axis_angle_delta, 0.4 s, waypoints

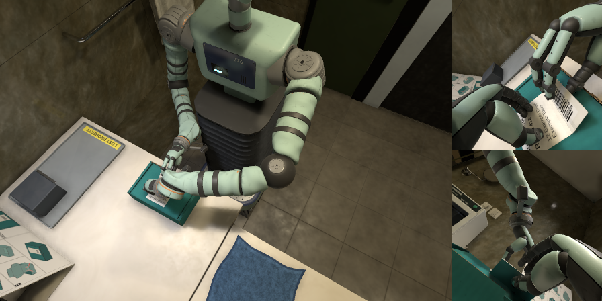R 449 -46 920, 87 18 -45, 47 -2 88, 16, tips 12 23 105, 18 51 105, 3 51 105. L 511 -45 902, 1 0 -100, -20 98 0, 29, tips 12 -19 104, 19 -60 105, 4 -61 105. Base. Camera 660 331 1757, -41 -26 -87, -50 86 -2

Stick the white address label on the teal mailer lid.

right position: -1.6 0.0 0.0; rotation: 0.44 0.67 -0.59 0.6; gripper: 0.5; thumb: 0.0 0.1 -0.1; index: 0.0 0.1 0.0; middle: 0.0 0.1 0.0
left position: -0.2 0.1 -1.1; rotation: -0.24 0.85 0.46 0.4; gripper: 3.2; thumb: 0.7 0.3 0.1; index: 0.0 0.0 0.0; middle: 0.0 -0.1 0.1
base: 0.0 0.0 0.0
